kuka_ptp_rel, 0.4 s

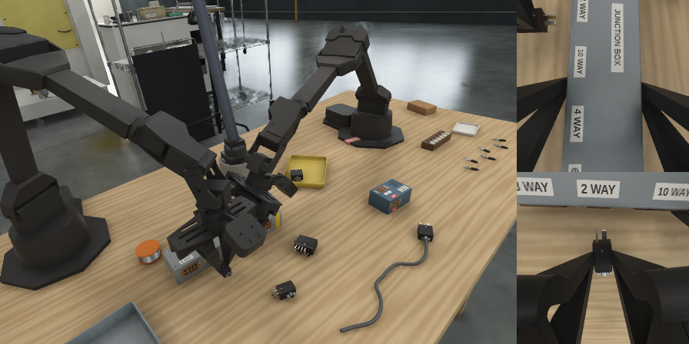R joints 45 14 109 -1 55 34, 339 -198 41, 4 1 -100, -20 98 0, 16. L joints 69 43 67 14 37 155, 258 -138 32, 5 -55 -83, -100 -8 0, 62. Camera 724 -309 464, -76 39 -52, 50 86 -7

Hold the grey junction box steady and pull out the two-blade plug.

R: PTP_REL {A1 -0.40, A2 0.00, A3 -0.33, A4 0.13, A5 0.00, A6 2.80}
R: GRIP(11.1)
L: PTP_REL {A1 -0.12, A2 0.00, A3 0.06, A4 -0.01, A5 -0.46, A6 -0.33}
L: GRIP(56.6)
